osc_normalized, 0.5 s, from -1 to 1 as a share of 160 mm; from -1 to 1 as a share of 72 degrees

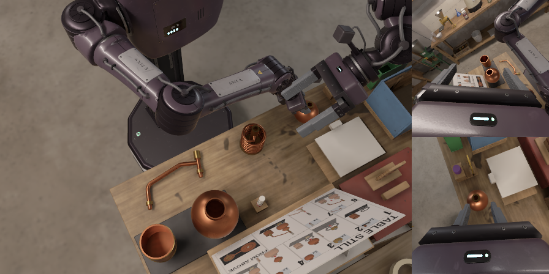R 413 244 904, 21 49 -85, 92 -39 0, 48. L 536 5 1331, -13 -84 -53, -78 42 -47, 110. Base. Camera 721 -323 2022, -32 21 -93, 56 83 -1

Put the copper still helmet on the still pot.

[-0.002, 0.161, -0.173, 0.006, -0.004, 0.017, 0.13, 0.002, -0.003, -0.001, 0.000, 0.000, 0.000, -1.00, 0.000, 0.000, 0.000]
